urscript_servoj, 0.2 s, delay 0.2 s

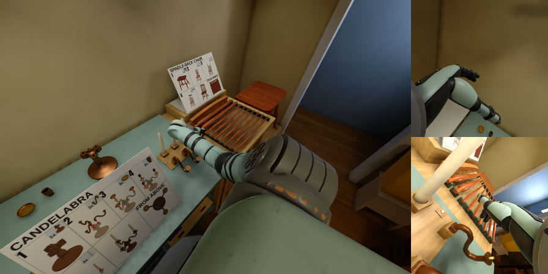R joints 23 26 4 65 14 -112 118, 427 -535 85, -15 -15 -98, -3 -99 15, 0, tips 54 80 67, 19 67 88, 4 71 93. L joints -4 136 26 130 -143 47 -26, 468 222 618, 68 -58 -44, -69 -71 -13, 81, tips 13 10 103, 18 -89 104, 3 -89 105. Torso joints 357. Base. Head -54 45. Camera 55 -66 729, 39 -57 -72, -81 -59 3
servoj([0.3948, 0.4578, 0.0655, 1.1359, 0.2482, -1.9542, 2.0641]) # right
rq_move(255) # right
set_thumb([0.054, 0.080, 0.067]) # right
set_index([0.019, 0.067, 0.088]) # right
set_middle([0.004, 0.071, 0.093]) # right
servoj([-0.0768, 2.3741, 0.4458, 2.2648, -2.4953, 0.8176, -0.4541]) # left
rq_move(0) # left
set_thumb([0.013, 0.010, 0.103]) # left
set_index([0.018, -0.089, 0.104]) # left
set_middle([0.003, -0.089, 0.105]) # left
set_torso([0.357])
set_base([0.000, 0.000, 0.0000])
set_head([-0.9416, 0.7851])

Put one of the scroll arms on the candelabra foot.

servoj([0.4059, 0.4651, 0.0233, 1.0698, 0.2515, -1.9120, 2.0971]) # right
set_thumb([0.054, 0.081, 0.066]) # right
set_index([0.019, 0.068, 0.088]) # right
set_middle([0.004, 0.072, 0.094]) # right
servoj([-0.0824, 2.3747, 0.4473, 2.2654, -2.5015, 0.8180, -0.4491]) # left
set_torso([0.358])
set_base([0.000, 0.000, 0.0001])
